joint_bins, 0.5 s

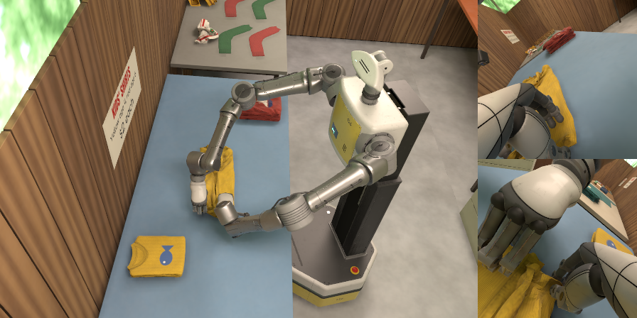R joints 78 25 -95 65 114 -36 -38, 709 3 18, -2 -6 -100, 19 98 -7, 0, tips 19 53 130, 26 64 137, 5 60 135, -11 54 132. L joints 79 37 -121 74 0 35 62, 603 40 20, -3 -14 -99, 19 97 -15, 38, tips 14 -23 134, 25 -78 135, 6 -78 135, -12 -78 131. Torso joints 743. Base. Camera 877 1109 1590, -19 -64 -74, -97 23 4

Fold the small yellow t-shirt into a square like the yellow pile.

128 129 128 129 128 129 129 0 128 128 128 128 128 128 128 128 128 128 128 128 128 128 129 129 128 126 128 0 132 97 117 127 146 123 128 138 125 128 134 128 128 128 128 128
